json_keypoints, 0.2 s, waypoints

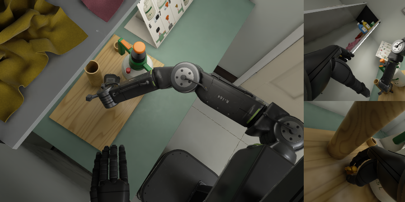R 634 -119 25, 0 0 -100, 62 -78 1, 23, tips 12 22 104, 20 58 105, 5 58 105, -8 34 55, -18 33 49. L 361 122 537, 37 -44 -82, -53 63 -57, 81, tips 13 10 103, 18 -89 104, 3 -90 105, -11 -90 102, -24 -88 86. Base. Camera 347 113 1039, 10 -28 -96, -80 -60 9
{"right": {"points": [633.5, -118.0, 144.9, 620.3, -101.7, 24.8, 647.3, -135.5, 25.0], "thumb": [12.5, 22.0, 104.0], "index": [19.7, 57.9, 105.0], "middle": [5.4, 57.8, 105.0], "ring": [-8.3, 33.8, 55.2], "little": [-17.9, 33.1, 49.5]}, "left": {"points": [316.7, 174.9, 635.2, 334.1, 153.7, 508.0, 387.3, 90.6, 565.6], "thumb": [12.7, 10.3, 103.3], "index": [17.7, -89.0, 104.3], "middle": [3.3, -89.5, 105.2], "ring": [-10.5, -90.1, 102.1], "little": [-23.6, -87.9, 85.7]}, "base": [0.0, 0.0, 0.000]}

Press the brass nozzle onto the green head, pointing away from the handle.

{"right": {"points": [633.8, -119.1, 145.0, 624.2, -107.5, 25.1, 642.7, -130.7, 25.0], "thumb": [12.3, 28.5, 104.1], "index": [19.7, 50.9, 105.0], "middle": [5.4, 49.6, 105.3], "ring": [-8.4, 33.9, 55.2], "little": [-17.8, 32.6, 49.5]}, "left": {"points": [316.8, 174.4, 635.4, 333.8, 153.6, 508.1, 387.8, 90.9, 565.3]}, "base": [0.1, 0.1, 0.001]}
